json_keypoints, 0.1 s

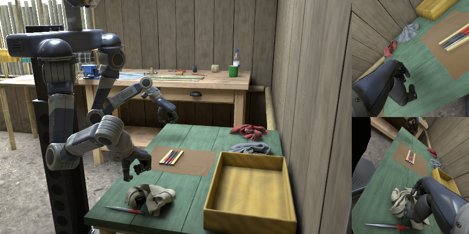R 401 -326 85, 0 0 -100, 27 96 0, 12, tips 17 28 106, 17 66 108, 6 43 74, -10 40 66, -21 39 59. L 347 240 78, 0 1 -100, -100 0 0, 11, tips 17 -29 107, 17 -65 108, 6 -44 74, -10 -40 66, -21 -39 59. Base. Camera 775 -1150 580, -26 92 -30, 97 26 -2
{"right": {"points": [401.2, -325.9, 204.6, 397.0, -341.7, 84.6, 405.6, -311.1, 84.5], "thumb": [17.1, 27.9, 106.3], "index": [17.4, 65.8, 107.9], "middle": [6.4, 43.4, 73.9], "ring": [-9.6, 40.2, 65.7], "little": [-21.1, 39.0, 59.2]}, "left": {"points": [347.2, 239.8, 197.7, 331.6, 240.5, 77.7, 362.5, 240.5, 77.7], "thumb": [17.3, -28.7, 106.6], "index": [17.5, -65.5, 108.0], "middle": [6.3, -43.5, 74.2], "ring": [-9.9, -40.1, 65.9], "little": [-21.4, -38.6, 59.4]}, "base": [0.0, 0.0, 0.000]}

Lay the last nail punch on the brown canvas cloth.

{"right": {"points": [397.4, -355.6, 202.7, 394.8, -371.7, 82.8, 400.1, -340.3, 82.7], "thumb": [16.9, 27.8, 106.3], "index": [17.6, 65.5, 107.6], "middle": [6.3, 43.7, 73.3], "ring": [-9.7, 40.2, 65.8], "little": [-20.8, 39.0, 59.3]}, "left": {"points": [347.5, 239.8, 197.7, 331.9, 240.4, 77.7, 362.6, 240.4, 77.7], "thumb": [17.0, -28.4, 106.5], "index": [17.5, -65.5, 107.4], "middle": [6.2, -43.7, 74.4], "ring": [-10.1, -40.2, 65.7], "little": [-20.7, -38.8, 58.8]}, "base": [-0.1, -0.1, 0.000]}
